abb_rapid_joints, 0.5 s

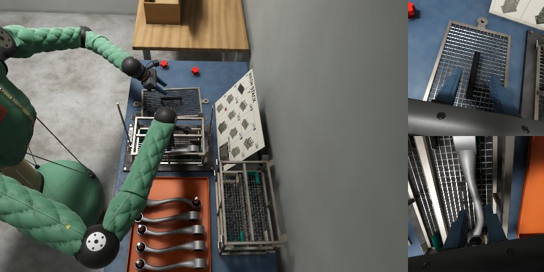R joints 82 34 -91 105 -98 86 66, 737 -46 112, 0 1 -100, 11 -99 -1, 27. L joints 30 51 -38 128 -152 83 53, 722 279 119, 67 1 -75, 2 -100 1, 45. Torso joints 601. Base. Camera 784 -694 1221, 9 53 -85, 100 -8 5
T_ROB_R: MoveAbsJ [81.8,33.5,-90.8,104.9,-98.3,86.1,65.5], vmax, fine, tool0;
T_ROB_R: g_MoveTo 26.9;
T_ROB_L: MoveAbsJ [30.4,51.4,-37.9,127.6,-151.8,83.2,53.1], vmax, fine, tool0;
T_ROB_L: g_MoveTo 44.6;
Set_torso [600.5];
Set_base [0.0,0.0,0.0];

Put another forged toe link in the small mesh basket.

T_ROB_R: MoveAbsJ [84.2,41.3,-89.8,108.4,-95.5,87.5,61.0], vmax, fine, tool0;
T_ROB_R: g_MoveTo 32.9;
T_ROB_L: MoveAbsJ [30.3,51.3,-38.0,127.6,-151.8,83.1,53.1], vmax, fine, tool0;
Set_torso [601.5];
